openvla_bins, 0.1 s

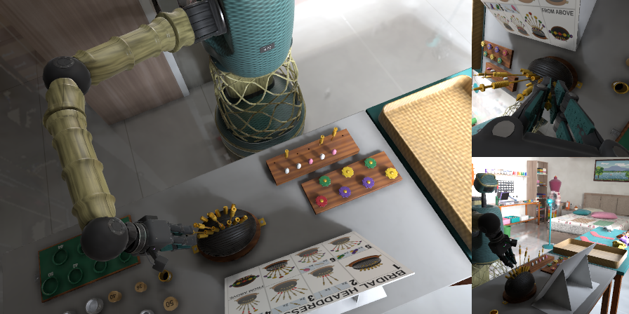R -129 206 798, 56 20 81, -76 52 39, 11. Base. Camera 1001, -13 -42 -90

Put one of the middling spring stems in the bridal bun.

129 128 129 128 128 128 0 128 128 128
